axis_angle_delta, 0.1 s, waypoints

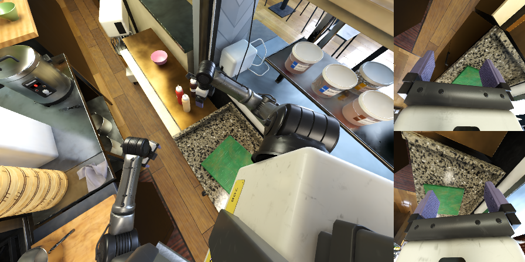R 346 -447 1206, 0 0 -100, 0 -100 0, 94. L 446 -57 1144, 0 0 -100, 0 -100 0, 94. Base. Camera 185 -50 1804, 17 -32 -93, -89 -46 0

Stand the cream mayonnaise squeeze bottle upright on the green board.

right position: 1.5 0.6 -0.5
left position: 0.0 0.0 0.0
base: 0.0 0.0 0.0
